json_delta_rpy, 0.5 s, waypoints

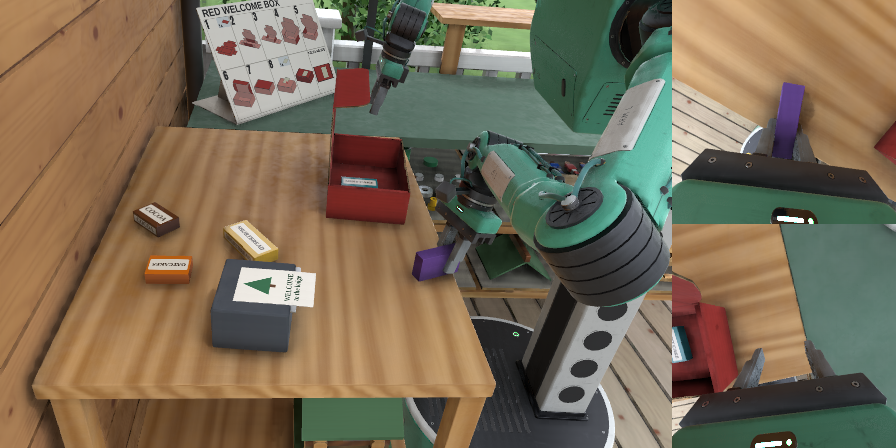R 432 -291 106, 26 0 -97, 0 -100 0, 60. L 325 230 23, 24 12 -96, 42 -91 0, 23. Base. Camera 571 1011 605, -5 -83 -55, -100 0 8

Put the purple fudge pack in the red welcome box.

{"right": {"position": {"x": -0.1, "y": 0.1, "z": 0.1}}, "left": {"position": {"x": 20.4, "y": 0.4, "z": 41.5}, "rotation": {"roll": -1.5, "pitch": 2.7, "yaw": -0.1}, "grip": 0.00}, "base": {"forward": -0.1, "left": 0.1, "turn_left": 0.0}}
